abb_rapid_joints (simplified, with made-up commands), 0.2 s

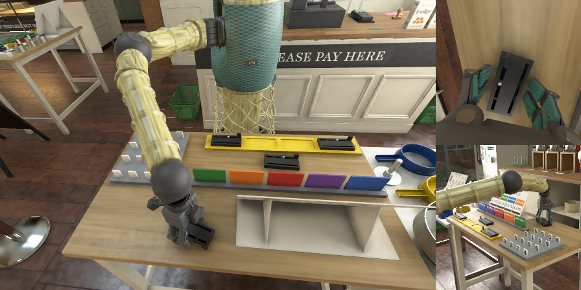R joints 103 29 58 60 -66 -74 -40, 971 -284 825, 0 0 -100, -90 43 0, 74. Torso joints 545. Base. Camera 1239 -171 1408, -72 -2 -69, 2 100 -6
MoveAbsJ [102.6,28.8,57.6,59.7,-66.4,-73.9,-40.4], v10, fine, tool0;
g_MoveTo 73.6;
Set_torso [545.3];
Set_base [0.0,0.0,0.0];

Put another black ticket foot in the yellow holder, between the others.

MoveAbsJ [102.5,28.6,57.6,59.5,-66.3,-73.9,-40.5], v10, fine, tool0;
g_MoveTo 44.6;
